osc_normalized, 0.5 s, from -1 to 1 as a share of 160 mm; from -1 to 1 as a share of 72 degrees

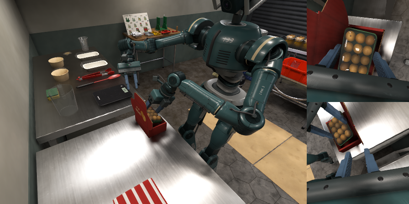R 555 -83 165, 11 56 -82, 98 -21 -1, 30. L 513 49 93, 41 -30 -86, -91 -7 -41, 75. Base. Camera 781 604 606, -36 -71 -60, -89 45 0

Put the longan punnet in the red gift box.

[0.000, 0.000, 0.000, 0.000, 0.000, 0.000, 0.46, 0.053, 0.001, -0.132, -0.003, 0.110, 0.000, -0.31, 0.000, 0.000, 0.000]
